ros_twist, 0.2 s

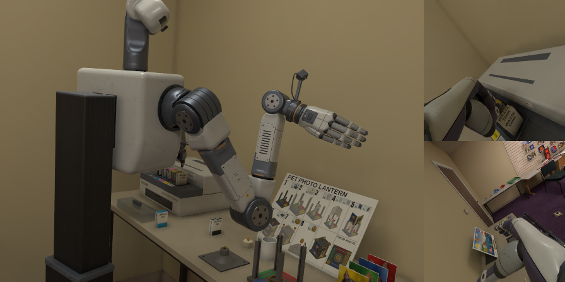R 368 -523 524, 66 -66 -36, -71 -71 0, 96, tips 15 -12 123, 21 106 124, 4 106 125, -13 107 122, -28 104 102. L 678 371 217, 27 16 -95, -69 -66 -31, 0, tips 24 -47 81, 17 -53 126, 6 -43 75, -10 -40 70, -22 -39 64. Base. Camera -704 -888 632, 78 61 -15, 63 -78 7

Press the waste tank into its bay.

right_twist: {linear: {x: 0.000, y: 0.000, z: 0.000}, angular: {x: 0.00, y: 0.00, z: 0.00}}
right_gripper: {position: 0.096}
right_thumb: {thumb_x: 0.000, thumb_y: 0.000, thumb_z: 0.000}
right_index: {index_x: 0.000, index_y: 0.000, index_z: 0.000}
right_middle: {middle_x: 0.000, middle_y: 0.000, middle_z: 0.000}
right_ring: {ring_x: 0.000, ring_y: 0.000, ring_z: 0.000}
right_little: {little_x: 0.000, little_y: 0.000, little_z: 0.000}
left_twist: {linear: {x: 0.001, y: -0.001, z: -0.036}, angular: {x: 0.00, y: 0.00, z: 0.00}}
left_gripper: {position: 0.000}
left_thumb: {thumb_x: -0.002, thumb_y: 0.005, thumb_z: 0.000}
left_index: {index_x: -0.003, index_y: 0.011, index_z: -0.004}
left_middle: {middle_x: 0.000, middle_y: 0.000, middle_z: 0.000}
left_ring: {ring_x: 0.001, ring_y: -0.002, ring_z: -0.015}
left_little: {little_x: -0.001, little_y: 0.000, little_z: -0.015}
cmd_vel: {linear: {x: 0.000, y: 0.000}, angular: {z: 0.00}}
